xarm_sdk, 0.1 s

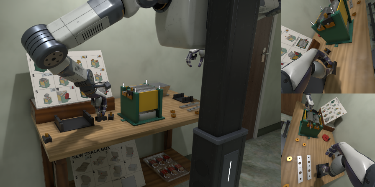R 406 -389 1048, 1 0 -100, 58 82 1, 39, tips 15 20 124, 23 73 125, 6 73 125, -10 41 66, -22 39 59. L 383 249 861, 0 0 -100, -63 78 0, 7, tips 15 -36 124, 24 -59 125, 6 -56 125, -10 -41 60, -21 -40 54. Base. Camera -586 644 1261, 81 -52 -28, -54 -84 1
right.set_servo_cartesian([405.8, -388.7, 1048.0, 179.7, 0.1, 144.8])
right.set_gripper_position(341)
right.move_thumb(15.1, 19.8, 124.2)
right.move_index(23.4, 73.2, 125.2)
right.move_middle(6.2, 73.4, 125.3)
right.move_ring(-10.1, 40.5, 66.3)
right.move_little(-21.8, 39.4, 59.2)
left.set_servo_cartesian([383.0, 248.6, 860.7, -179.8, 0.1, -141.0])
left.set_gripper_position(58)
left.move_thumb(14.6, -36.1, 124.2)
left.move_index(24.1, -59.0, 125.1)
left.move_middle(5.9, -56.5, 125.4)
left.move_ring(-9.8, -41.1, 59.6)
left.move_little(-21.3, -40.0, 54.0)
base.move(0.0, 0.0, 0.0)

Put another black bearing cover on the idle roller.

right.set_servo_cartesian([406.0, -388.8, 1047.8, 179.7, 0.1, 144.8])
right.move_thumb(15.3, 19.9, 124.3)
right.move_ring(-10.2, 40.7, 65.9)
right.move_little(-21.5, 39.4, 59.2)
left.set_servo_cartesian([392.5, 219.1, 900.7, -179.8, -0.4, -152.0])
left.set_gripper_position(0)
left.move_thumb(14.5, -39.1, 123.4)
left.move_index(22.9, -56.1, 124.5)
left.move_middle(6.0, -55.2, 124.9)
left.move_ring(-9.9, -41.2, 59.7)
left.move_little(-21.6, -39.8, 55.0)
